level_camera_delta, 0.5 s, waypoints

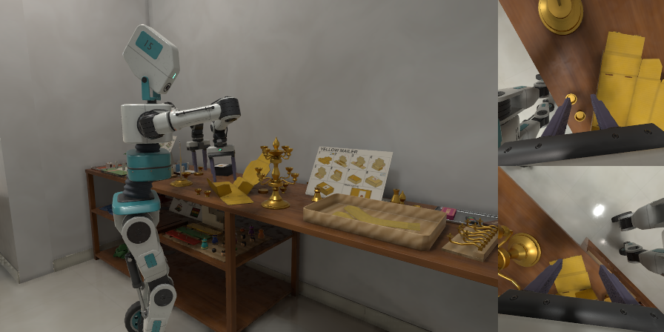R -122 339 1576, 10 99 4, -99 10 8, 90. L -284 341 1855, 6 100 2, 83 -6 55, 49. Base. Camera 483, 0 17 99, 100 0 0

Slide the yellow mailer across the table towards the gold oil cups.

R510503610497474501509 L536519521504521495497
